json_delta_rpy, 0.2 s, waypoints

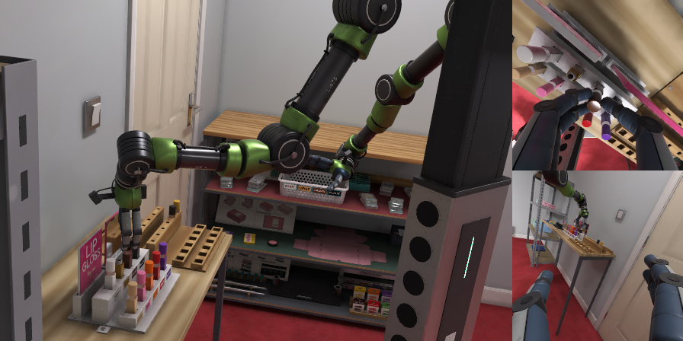R 470 -90 113, -3 100 1, 90 2 43, 126, tips 0 -75 146, 12 74 147, -12 74 147. L 255 714 120, -7 1 -100, 97 -22 -7, 12, tips 0 14 144, 12 -16 146, -12 -15 146. Base. Camera -835 1248 705, 74 -60 -31, -61 -79 10

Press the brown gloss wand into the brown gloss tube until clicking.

{"right": {"position": {"x": -0.6, "y": -0.9, "z": 0.2}, "rotation": {"roll": 0.1, "pitch": 0.0, "yaw": 0.0}, "index": {"index_x": 0.0, "index_y": -0.1, "index_z": 0.0}, "middle": {"middle_x": 0.0, "middle_y": -0.1, "middle_z": 0.0}}, "left": {"position": {"x": 8.5, "y": -9.7, "z": 23.9}, "rotation": {"roll": -0.1, "pitch": 0.1, "yaw": 0.5}, "grip": 0.18, "thumb": {"thumb_x": 0.0, "thumb_y": 8.0, "thumb_z": 1.0}, "index": {"index_x": 0.0, "index_y": -6.0, "index_z": 0.0}, "middle": {"middle_x": 0.0, "middle_y": -8.0, "middle_z": 0.0}}, "base": {"forward": -0.1, "left": 0.0, "turn_left": 0.0}}
